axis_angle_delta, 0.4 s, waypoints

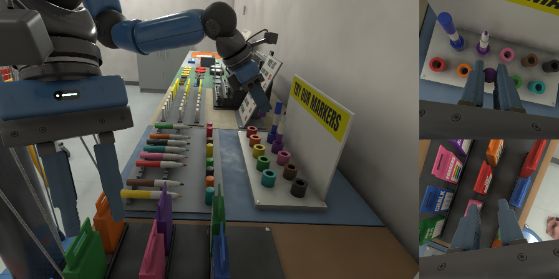R 352 -379 175, 22 -38 -90, -86 -50 0, 27. L 600 25 152, 57 4 -82, 7 -100 0, 18. Base. Camera 453 -543 346, 2 88 -47, 100 0 5

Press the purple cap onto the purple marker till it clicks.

right position: 0.0 0.0 0.0
left position: 4.4 1.6 1.9; rotation: -0.01 -0.13 0.99 1.2; gripper: 0.0
base: 0.0 0.0 0.0
